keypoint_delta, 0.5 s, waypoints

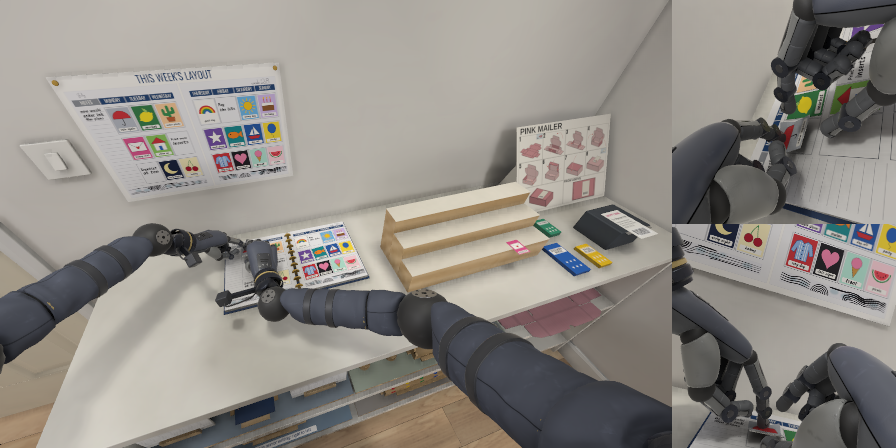R -249 556 492, -52 63 58, -2 -68 73, 13, tips 15 26 125, 15 66 126, 7 43 74, -10 40 66, -21 39 60. L -320 593 498, 6 99 8, -55 10 -83, 0, tips 33 -78 94, 28 -110 121, 6 -41 64, -10 -37 59, -22 -38 54. Base. Head -9 42. Camera 605, 0 67 74, 100 0 0

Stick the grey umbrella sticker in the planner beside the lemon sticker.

R580470470500497503500503497t500502500i501499499m500500500r500500500l500500500 L515483500490501488490503488t500500500i494531506m500500500r500500500l500500501 B500500500
